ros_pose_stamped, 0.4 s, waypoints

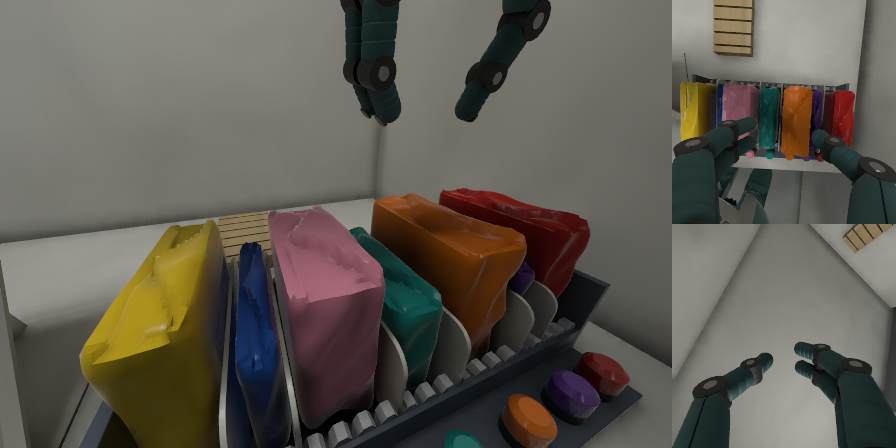R 541 -133 644, 73 46 -50, -66 65 -37, 23, tips 0 -21 145, 12 19 146, -12 20 147. L 369 -89 221, 21 7 -98, 28 -96 -1, 61, tips 0 39 145, 12 -38 146, -12 -39 146. Base. Head -5 24. Camera 197 -8 204, 91 -8 -41, -9 -100 0
right_pose: {position: {x: 0.5408, y: -0.1326, z: 0.6444}, orientation: {x: -0.416, y: 0.761, z: 0.029, w: 0.497}}
right_gripper: {position: 0.0229}
right_thumb: {thumb_x: 0.0000, thumb_y: -0.0206, thumb_z: 0.1451}
right_index: {index_x: 0.0115, index_y: 0.0193, index_z: 0.1461}
right_middle: {middle_x: -0.0115, middle_y: 0.0195, middle_z: 0.1467}
left_pose: {position: {x: 0.3692, y: -0.0887, z: 0.2213}, orientation: {x: -0.984, y: -0.141, z: -0.109, w: 0.021}}
left_gripper: {position: 0.0609}
left_thumb: {thumb_x: 0.0000, thumb_y: 0.0394, thumb_z: 0.1448}
left_index: {index_x: 0.0115, index_y: -0.0381, index_z: 0.1463}
left_middle: {middle_x: -0.0115, middle_y: -0.0391, middle_z: 0.1462}
base: {forward: 0.0000, left: 0.0000, turn_left: 0.000}
head: {pan: -0.087, tilt: 0.420}

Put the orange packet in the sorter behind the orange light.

right_pose: {position: {x: 0.5412, y: -0.1328, z: 0.6443}, orientation: {x: -0.418, y: 0.761, z: 0.030, w: 0.495}}
right_gripper: {position: 0.0221}
right_thumb: {thumb_x: 0.0000, thumb_y: -0.0208, thumb_z: 0.1452}
right_index: {index_x: 0.0115, index_y: 0.0188, index_z: 0.1462}
right_middle: {middle_x: -0.0115, middle_y: 0.0193, middle_z: 0.1468}
left_pose: {position: {x: 0.3605, y: -0.0587, z: 0.2744}, orientation: {x: -0.988, y: -0.140, z: -0.070, w: 0.014}}
left_gripper: {position: 0.0616}
left_thumb: {thumb_x: 0.0000, thumb_y: 0.0391, thumb_z: 0.1448}
left_index: {index_x: 0.0115, index_y: -0.0375, index_z: 0.1463}
left_middle: {middle_x: -0.0115, middle_y: -0.0401, middle_z: 0.1464}
base: {forward: -0.0001, left: 0.0001, turn_left: 0.000}
head: {pan: -0.092, tilt: 0.420}
